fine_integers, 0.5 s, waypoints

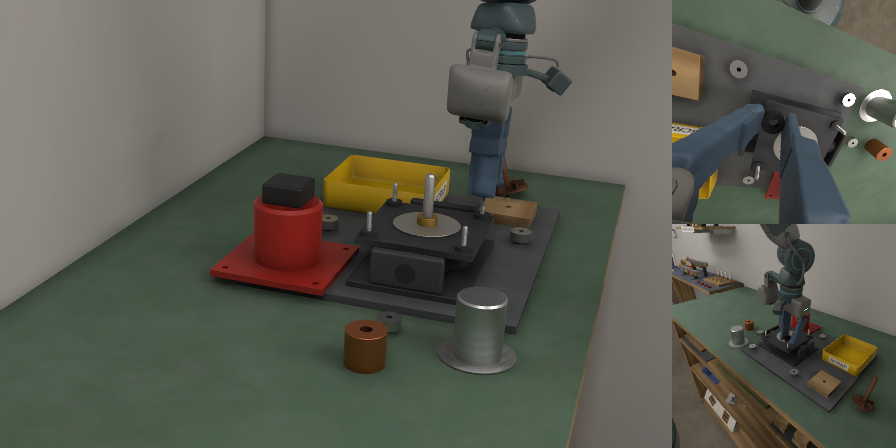R 543 46 104, -4 13 -99, -28 95 13, 26. Camera 40 1086 488, 53 -77 -36, -82 -58 4
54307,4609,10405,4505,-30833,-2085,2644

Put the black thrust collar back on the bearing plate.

55724,7580,14965,4511,-30843,-2073,0
